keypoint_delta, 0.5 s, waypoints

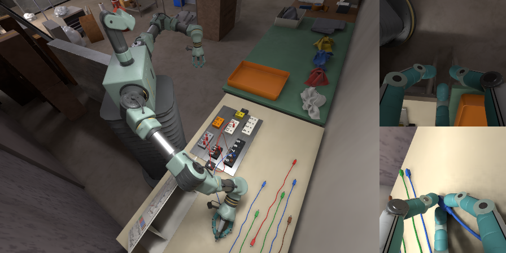R 34 931 64, -43 52 -74, 26 85 45, 11, tips 0 -16 147, 11 4 145, -12 3 145. L -10 779 1157, 0 100 -4, -1 4 100, 23, tips 0 20 147, 17 -10 146, -17 -10 146. Base. Camera 947, -8 80 59, 99 10 0

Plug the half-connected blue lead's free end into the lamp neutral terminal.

R500500500502510506497491496t500500500i485495491m516495491 L500500500500500495500500504t500500500i500500500m500500500 B500500500
